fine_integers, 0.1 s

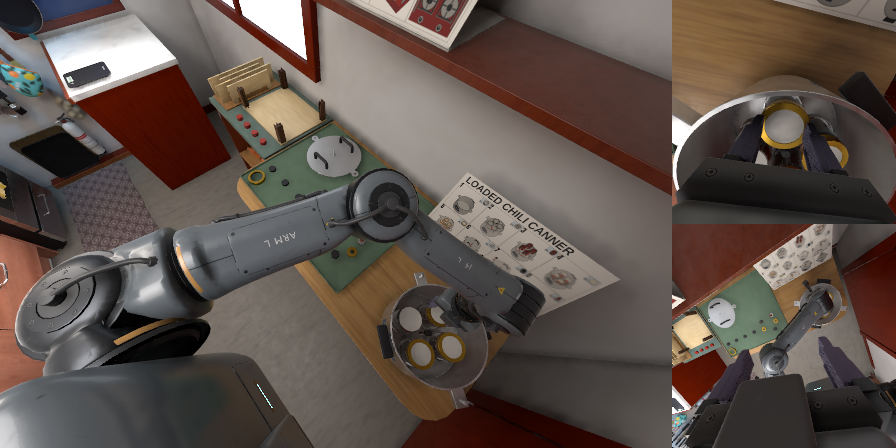R 451 -13 746, 16 11 -98, -31 -94 -16, 94. L 468 -112 111, 0 0 -100, -4 -100 0, 55. Base. Head 47 63. Camera 204 46 789, 31 33 -89, 73 -68 0
45065,-1280,74624,-29577,4950,-2192,9400,46803,-11167,11148,31401,-614,-6,5498,0,0,0,8182,10984

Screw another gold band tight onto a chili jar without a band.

44998,-1271,74586,-29579,4951,-2171,9400,46444,-10967,9548,30391,-7927,-9,5497,0,-11,0,8176,10984
